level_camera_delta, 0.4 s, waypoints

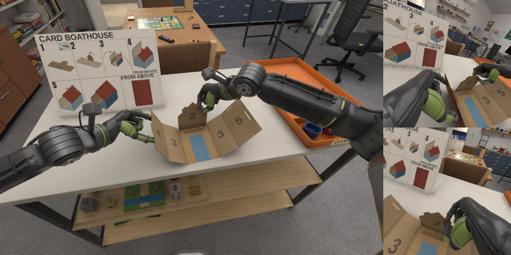R 28 398 463, -42 91 -8, -20 0 98, 0, tips 18 38 105, 20 51 106, 7 45 63, -10 43 56, -22 41 51. L -123 380 357, 80 57 20, 25 0 -97, 51, tips 15 -2 124, 15 -92 125, 6 -44 74, -10 -40 66, -21 -39 59. Base. Head -2 46. Camera 480, 0 73 69, 100 0 0

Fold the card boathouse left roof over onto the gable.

R500505499499500500500t501513492i502488492m500499501r500500500l500500500 L574471519500500499499t499500500i500500500m500500500r500500500l500500500 B500499500 E496497
